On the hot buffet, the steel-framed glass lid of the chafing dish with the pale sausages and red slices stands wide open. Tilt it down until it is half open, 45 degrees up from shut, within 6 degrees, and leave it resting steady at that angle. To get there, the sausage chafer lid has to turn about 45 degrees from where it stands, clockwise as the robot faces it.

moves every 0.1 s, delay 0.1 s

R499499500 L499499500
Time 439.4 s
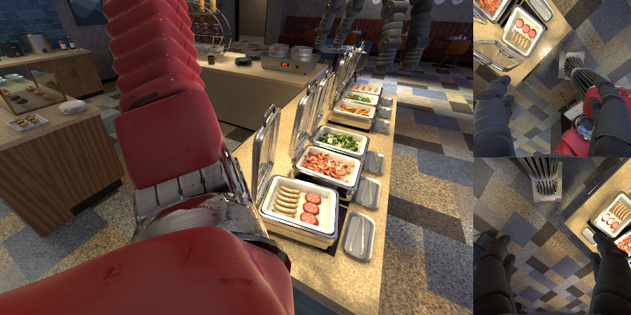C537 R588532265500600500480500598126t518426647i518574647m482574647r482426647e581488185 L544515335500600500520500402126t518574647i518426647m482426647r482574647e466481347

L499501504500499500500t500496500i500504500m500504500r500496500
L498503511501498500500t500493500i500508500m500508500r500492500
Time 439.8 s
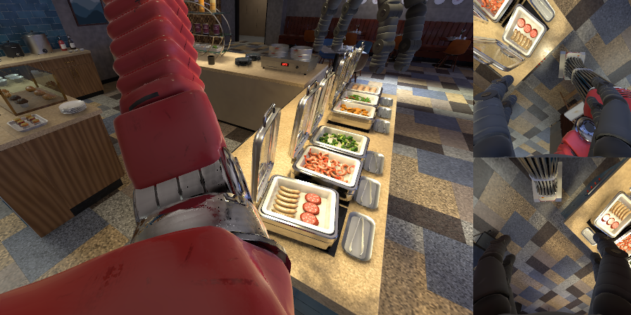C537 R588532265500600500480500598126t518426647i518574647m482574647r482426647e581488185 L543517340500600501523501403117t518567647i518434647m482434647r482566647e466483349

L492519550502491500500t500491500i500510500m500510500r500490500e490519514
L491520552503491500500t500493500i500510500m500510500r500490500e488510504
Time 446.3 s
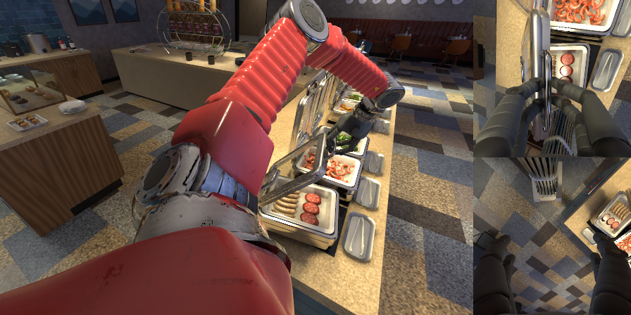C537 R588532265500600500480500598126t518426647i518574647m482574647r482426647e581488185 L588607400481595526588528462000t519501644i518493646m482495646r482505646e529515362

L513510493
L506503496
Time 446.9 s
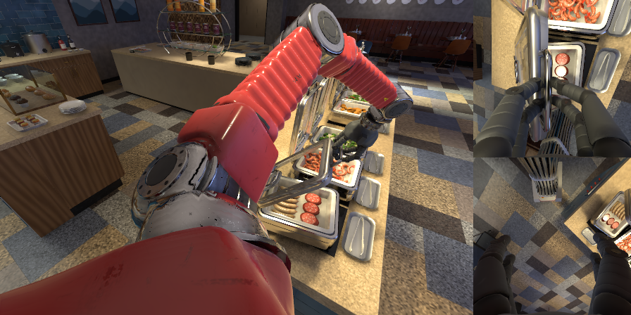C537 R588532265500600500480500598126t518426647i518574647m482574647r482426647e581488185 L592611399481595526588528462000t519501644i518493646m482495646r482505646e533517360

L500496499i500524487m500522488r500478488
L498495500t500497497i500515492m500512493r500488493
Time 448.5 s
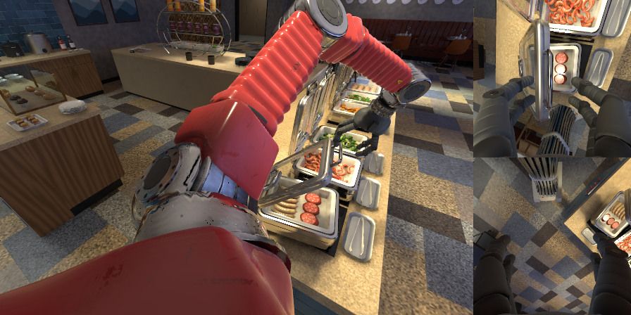C537 R588532265500600500480500598126t518426647i518574647m482574647r482426647e581488185 L594593394482595527588528462063t519540646i518461647m482461647r482539647e531509358

L506462489i500498500
L505471493e499491495
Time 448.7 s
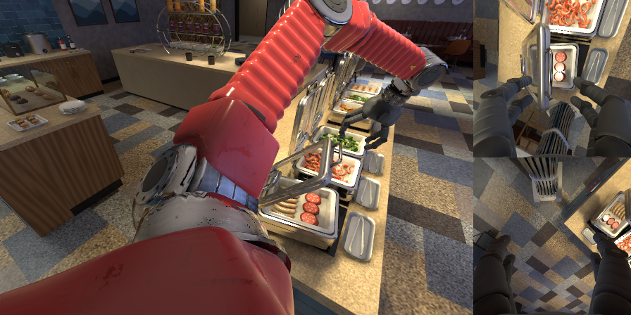C537 R588532265500600500480500598126t518426647i518574647m482574647r482426647e581488185 L596585392482595527588528462065t519541646i518460647m482459647r482541647e531505356

L501485496e499498499
hold
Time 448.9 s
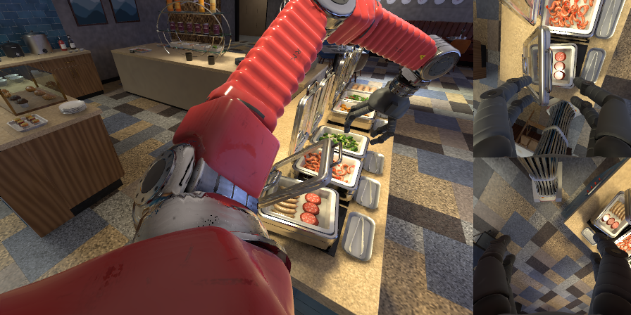C537 R588532265500600500480500598126t518426647i518574647m482574647r482426647e581488185 L597581391482595527588528462066t519541646i518459647m482459647r482541647e530504356

L499498500
hold
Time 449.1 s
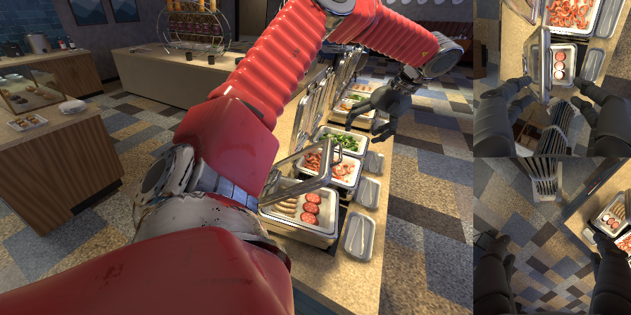C537 R588532265500600500480500598126t518426647i518574647m482574647r482426647e581488185 L597581391481595527588528462066t519541646i518459647m482459647r482541647e530504356

hold
hold
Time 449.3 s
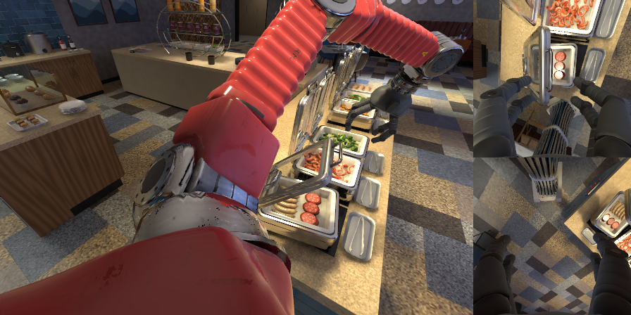C537 R588532265500600500480500598126t518426647i518574647m482574647r482426647e581488185 L597581391481595527588528462066t519541646i518459647m482459647r482541647e530504356

hold
hold
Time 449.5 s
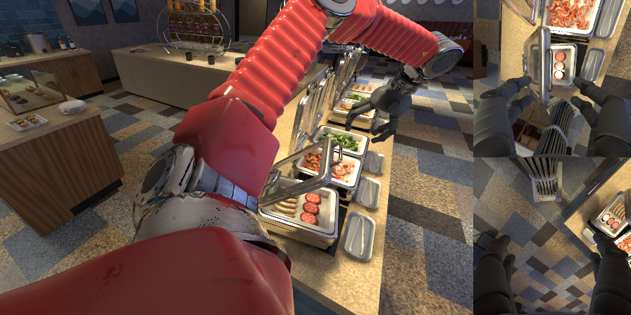C537 R588532265500600500480500598126t518426647i518574647m482574647r482426647e581488185 L597581391481595527588528462066t519541646i518459647m482459647r482541647e530504356

hold
hold
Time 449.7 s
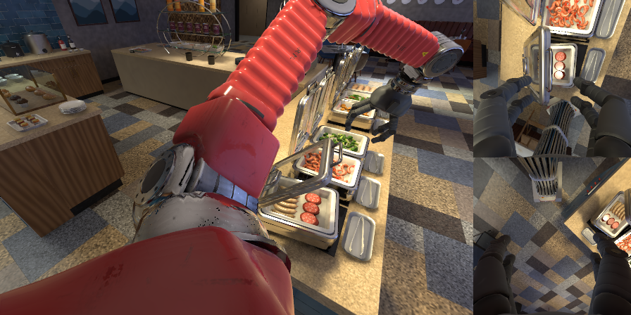C537 R588532265500600500480500598126t518426647i518574647m482574647r482426647e581488185 L597581391481595527588528462066t519541646i518459647m482459647r482541647e531504356

hold
hold
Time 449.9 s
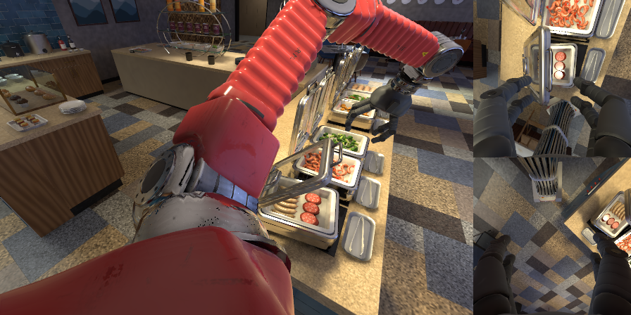C537 R588532265500600500480500598126t518426647i518574647m482574647r482426647e581488185 L597581391481595527588528462066t519541646i518459647m482459647r482541647e530504356

done
